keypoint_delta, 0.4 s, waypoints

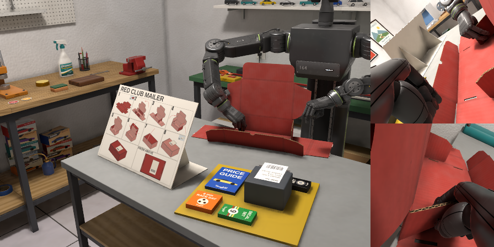R 222 621 1548, 23 94 26, 72 2 -69, 0, tips -1 47 98, 18 39 102, 7 49 106, -9 36 47, -18 36 42. L 453 523 1346, -33 94 0, 94 33 -2, 0, tips 18 -37 68, 15 -40 104, 5 -36 63, -8 -34 55, -19 -32 50. Base. Camera 645, -1 36 93, 100 4 0

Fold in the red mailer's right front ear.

R499509501501500501501500501t519527481i497488492m497476485r500500500l500500500 L461522439499500497499500494t501500500i500500501m500500500r500500500l500499500 B500500500
